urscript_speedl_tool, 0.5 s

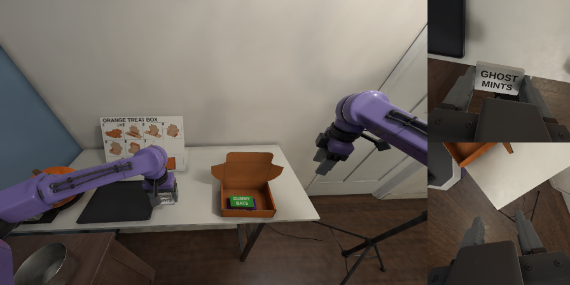R 361 377 330, 0 100 0, 37 0 93, 50. L -183 521 291, -1 100 -1, 100 1 5, 69. Base. Camera 647, 0 64 76, 100 0 0

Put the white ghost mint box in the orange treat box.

speedl(in_tool([0.000, 0.000, 0.000, 0.00, 0.00, 0.00]), a=5) # right
rq_move(120) # right
speedl(in_tool([0.020, 0.280, 0.000, 0.00, -0.01, 0.06]), a=5) # left
rq_move(81) # left
set_base([0.000, 0.000, 0.000])
